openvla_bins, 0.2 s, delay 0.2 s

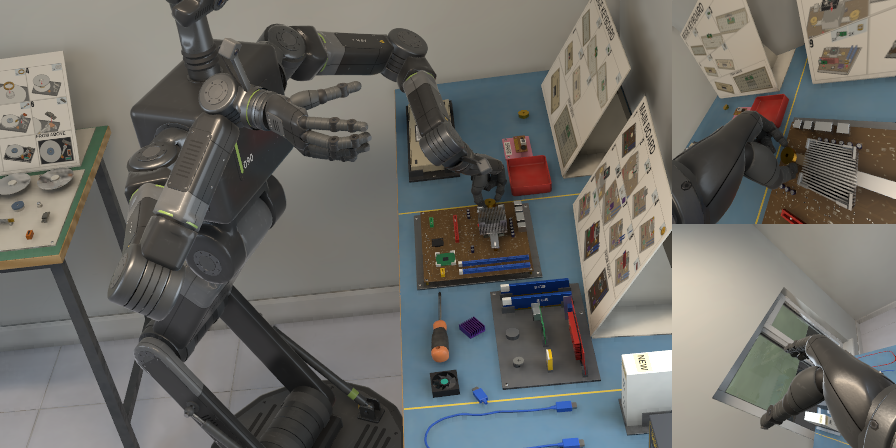R 30 -167 1550, 98 -17 -5, 7 63 -78, 96, tips 15 -12 123, 21 106 124, 4 106 125, -13 107 122, -28 104 102. L 336 -51 2337, 17 80 58, -76 48 -44, 17, tips 16 -24 124, 15 -69 125, 7 -43 73, -10 -41 64, -21 -38 57. Base. Camera 1435, -16 -79 -59

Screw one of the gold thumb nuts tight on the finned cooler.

128 128 128 128 128 128 255 128 128 128 128 128 128 128 128 128 128 128 128 128 128 128 128 128 128 127 122 123 24 128 127 128 128 129 128 128 128 128 128 128 128 128 128 129 128 128 128
